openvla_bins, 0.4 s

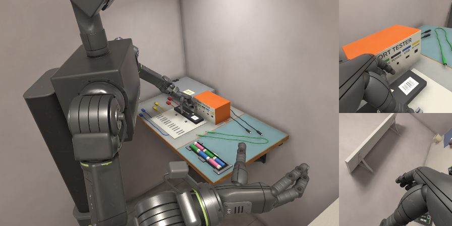R 166 75 418, 57 -59 57, 81 30 -51, 81, tips 13 -10 103, 18 89 104, 3 90 105, -11 90 102, -24 88 86. L 110 -17 1421, 24 97 3, -96 25 -12, 48, tips 13 2 105, 13 -81 106, 5 -37 62, -8 -34 55, -18 -33 50. Base. Camera 805, -12 -84 -52

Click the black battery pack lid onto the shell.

128 128 128 128 128 128 255 128 128 128 128 128 128 128 128 128 128 128 128 128 128 128 124 126 153 109 87 102 152 128 128 128 128 128 128 128 128 128 128 128 128 128 128 128 128 128 128
